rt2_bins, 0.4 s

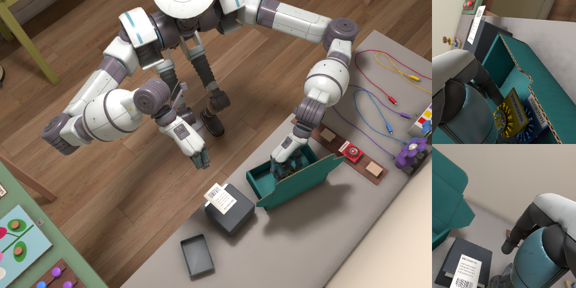R 724 -227 1189, 18 4 -98, 97 18 18, 22, tips 21 29 153, 22 87 155, 9 54 94. L 832 64 959, 49 0 -87, 0 100 0, 34, tips 21 -21 153, 22 -96 154, 9 -54 84. Base. Camera 1204 -339 2274, -41 15 -90, 46 89 -6

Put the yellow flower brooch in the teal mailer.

0 128 128 128 128 128 128 209 128 128 128 128 128 128 128 128 128 129 127 114 128 128 128 214 128 128 128 128 128 128 128 128 128 128 128 128
